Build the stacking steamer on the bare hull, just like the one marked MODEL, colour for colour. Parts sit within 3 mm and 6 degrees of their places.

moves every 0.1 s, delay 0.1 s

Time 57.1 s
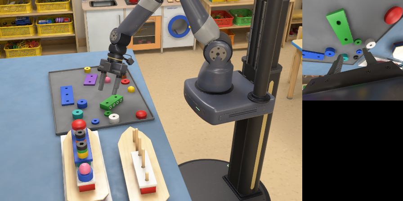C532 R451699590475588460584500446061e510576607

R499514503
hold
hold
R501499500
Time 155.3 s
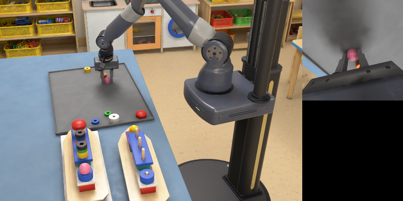C532 R444715651497599516402500479031e497592623

R501481496
R505475484
R509473468
R513474452
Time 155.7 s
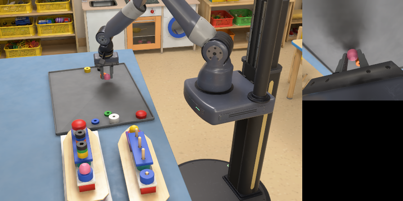C532 R446706644497599517402500479031e502585617

R515478443
R516481439
R517483437
R517484437
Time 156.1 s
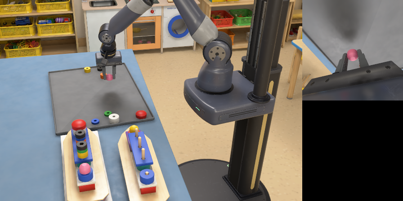C532 R452698622497598517402500479031e510575603

R517484437
R517485437
R517485437
R517484438
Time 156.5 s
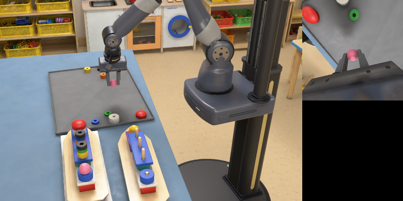C532 R460691594497598517402500479031e519570590

R516484438
R516484437
R516484437
R517484437
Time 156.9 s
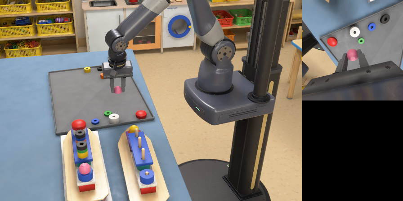C532 R467684567497598518402500479031e526568580

R516484438
R516484438
R516484437
R517485437
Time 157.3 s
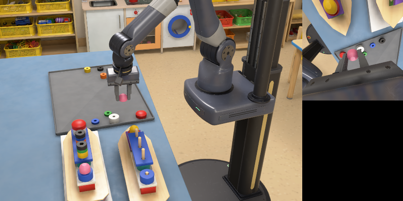C532 R475676537497598518402500479031e530569570

R517485437
R516486438
R516488438
R517490437
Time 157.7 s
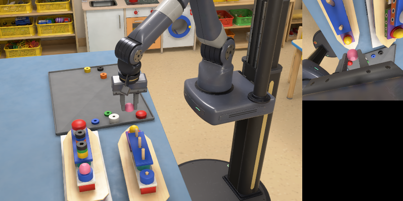C532 R482671509497598518402500479031e532574558

R517492438
R516495440
R516498441
R514503447
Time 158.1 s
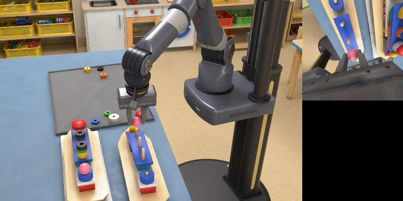C532 R489668485497598518402501479031e532585542

R513507453
R511512461
R509518467
R506523476
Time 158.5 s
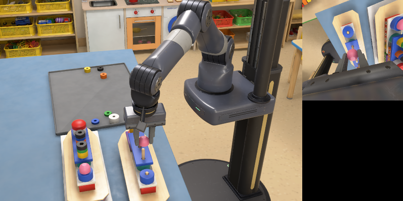C532 R495674464497598518402501479031e532599529

R504526483
R503523491
R502517497
R501508501
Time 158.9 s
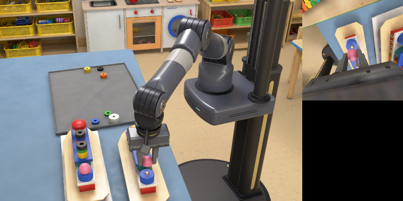C532 R496683459497598518402501479031e532607524

hold
hold
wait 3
R500499502
R500498503
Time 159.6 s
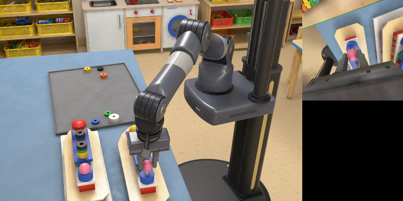C532 R496685459497598517402500479031e532607524

hold
hold
hold
R500501501
R500502501
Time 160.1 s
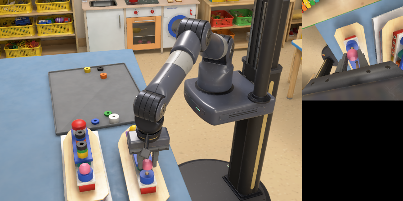C532 R496685459497598517402500479031e531606524

R500504501
R501505501499500501500
R501506501
R500505500
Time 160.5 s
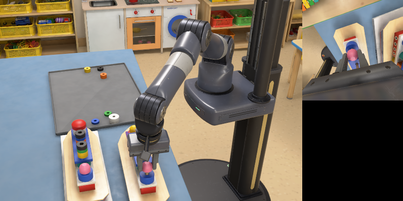C532 R496687459496599517402499479031e532607524

R500506501
R500506501
R501505501
R501504501
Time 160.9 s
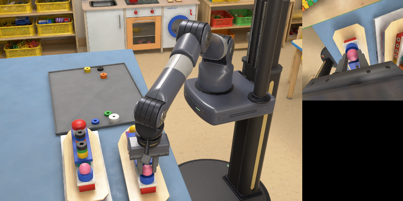C532 R496690459496599517402500479031e531608524

hold
R500500502
hold
hold
R500499501500500500510
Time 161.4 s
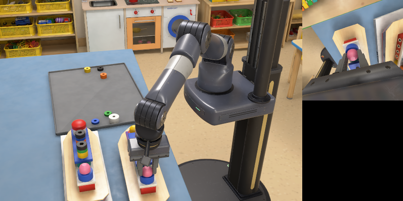C532 R496691459496599517402500479031e531608524

R500499501500500500508
hold
hold
R501497501
R501489501
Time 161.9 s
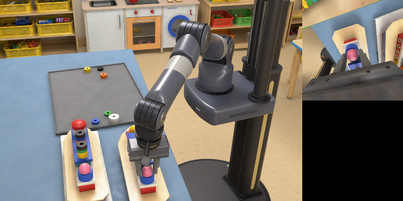C532 R496691459496599517402500479039e531608524

R501480502
R499473507
R496469513
R492472525
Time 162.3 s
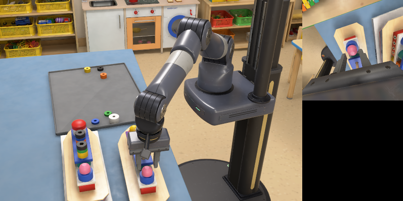C532 R495682461496599517402500479039e532602527

R488479537501500500500
R483486550
R480491558501500500500
R479496562502500500500
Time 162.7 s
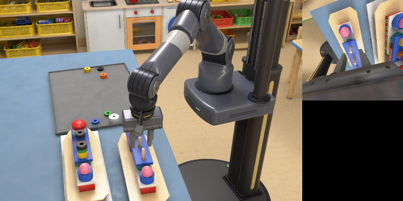C532 R488674481496598517402500479039e530587540

R479500563
R479503562
R478505563502500500507
R478506563
